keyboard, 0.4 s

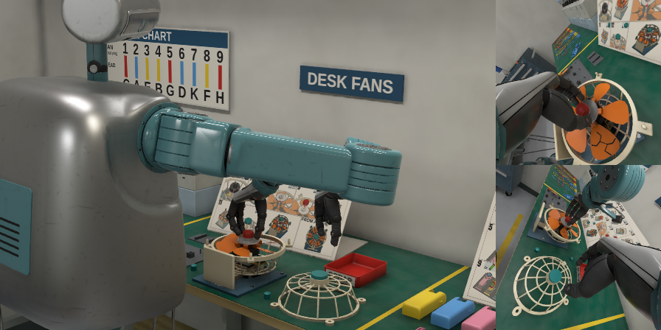R 177 510 1496, 0 100 0, -32 0 95, 31, tips 15 15 124, 15 79 126, 6 44 74. L 7 565 1676, 0 100 0, 77 0 -64, 35, tips 15 -21 124, 24 -72 126, 6 -72 125. Base. Camera 1478, 0 23 97, 100 -1 0

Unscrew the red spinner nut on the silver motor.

R> x1 L> d1 e46 x1
